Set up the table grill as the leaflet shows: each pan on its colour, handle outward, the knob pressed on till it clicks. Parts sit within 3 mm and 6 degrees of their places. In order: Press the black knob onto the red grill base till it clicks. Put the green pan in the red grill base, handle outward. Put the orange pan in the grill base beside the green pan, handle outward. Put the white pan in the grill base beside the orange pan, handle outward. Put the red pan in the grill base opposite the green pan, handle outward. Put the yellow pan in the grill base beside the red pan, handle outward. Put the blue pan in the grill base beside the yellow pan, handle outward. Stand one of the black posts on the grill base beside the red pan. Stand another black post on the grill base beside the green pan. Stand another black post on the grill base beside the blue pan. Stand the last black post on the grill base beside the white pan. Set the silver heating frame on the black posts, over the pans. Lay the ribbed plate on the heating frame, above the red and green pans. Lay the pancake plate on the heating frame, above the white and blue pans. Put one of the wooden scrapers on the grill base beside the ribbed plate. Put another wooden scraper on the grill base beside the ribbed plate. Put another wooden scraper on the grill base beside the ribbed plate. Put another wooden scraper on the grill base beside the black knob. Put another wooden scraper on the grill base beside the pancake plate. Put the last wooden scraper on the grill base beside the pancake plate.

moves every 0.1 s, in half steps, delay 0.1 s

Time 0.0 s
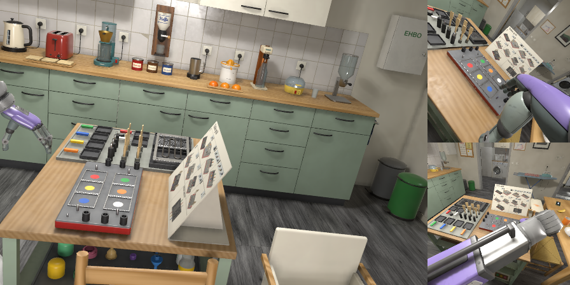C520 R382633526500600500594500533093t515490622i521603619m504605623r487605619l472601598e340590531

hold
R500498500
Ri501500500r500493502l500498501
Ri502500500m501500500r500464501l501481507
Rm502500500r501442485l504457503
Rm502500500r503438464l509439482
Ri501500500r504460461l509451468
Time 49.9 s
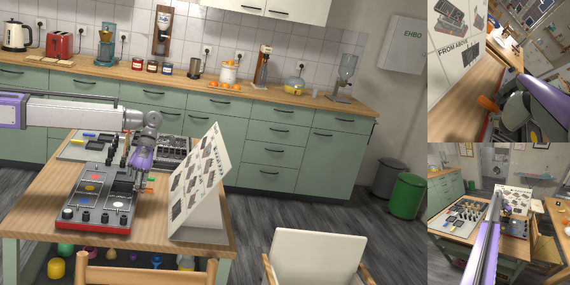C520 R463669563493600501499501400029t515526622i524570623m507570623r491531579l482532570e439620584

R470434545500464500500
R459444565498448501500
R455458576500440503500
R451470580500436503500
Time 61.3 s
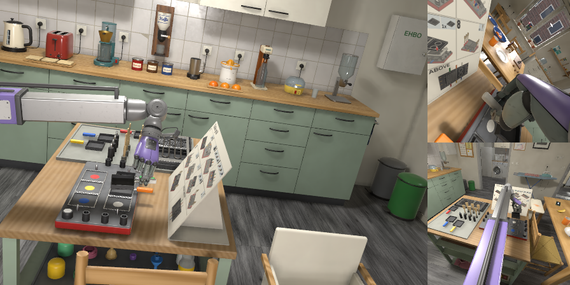C520 R467656543481598496518499402010t514534622i523560622m507560622r492529564l483531556e443607568

R491558492
R496548495
R497532497500502500500
R497514500
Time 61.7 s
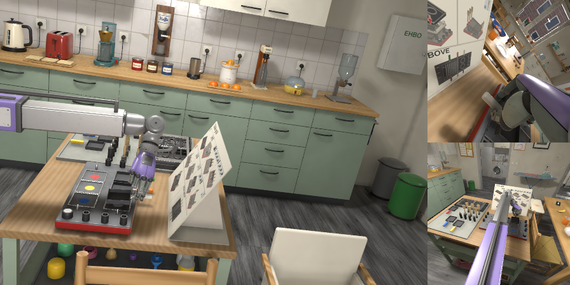C520 R466668541480598496514499401010t514534622i523560622m507560622r492529564l483531556e443618567

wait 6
R497498500
hold
hold
hold
R500500497503504503500
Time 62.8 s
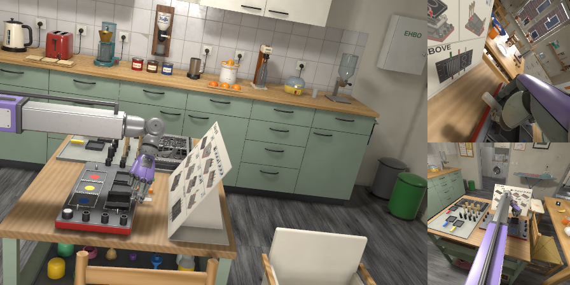C520 R465669542480598496513499401010t514534622i523560622m507560622r492529564l483531556e443620567

R500504497504508505500
R500508497
R499510498
R497510500500502500500
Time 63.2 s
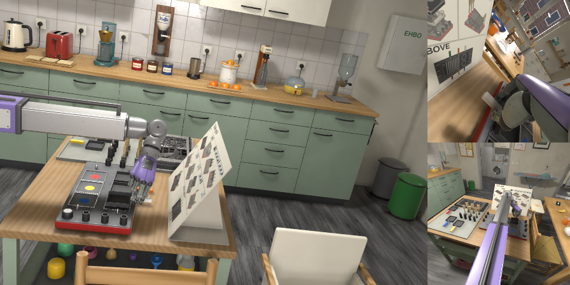C520 R466671542478598499510501400010t514534622i523560622m507560622r492529564l483531556e445621566

R499506498
R499504498
hold
hold
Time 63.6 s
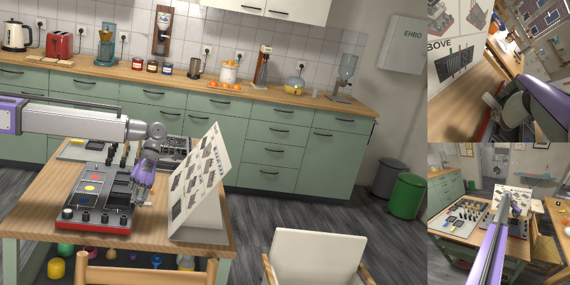C520 R466673542478598499509501400010t514534622i523560622m507560622r492529564l483531556e445622566

hold
Rt501512496i500494499m499492497r500500499
Rt500501500i500501500m500501500r500500501l500500501
Rt500499500r499500500l499500500
Ri499502500r500500499l500500499
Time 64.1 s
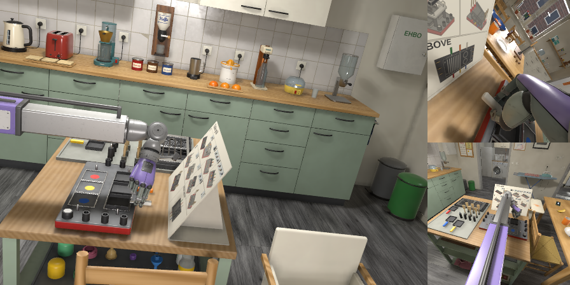C520 R466673542478598499509501400013t514533622i523561623m507561623r492529565l483531557e445623566

Rt500500499i500503500m500500499r500500499l501500500
Rt500499499i500504500m500501499l501500500
Rt500495500i500504500m500505500r500500501l500500501
Rt500492500i500506500m500508500r500501507l500500506
Rt500494501i501505500r499501506l500499507
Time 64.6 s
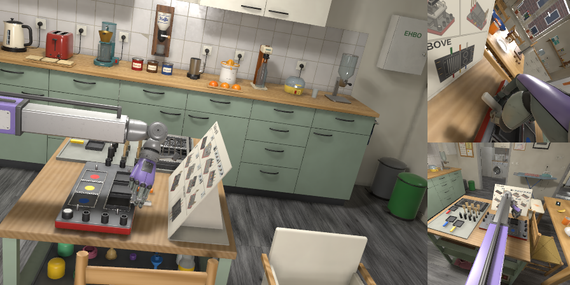C520 R466673542478598499509501400018t514531621i523565623m507563622r492529564l483531556e445623566

Rm500503500l500501507
Rt501500500i501501499r499500505l500501504
Rr500500505l500501503
Rr500500505
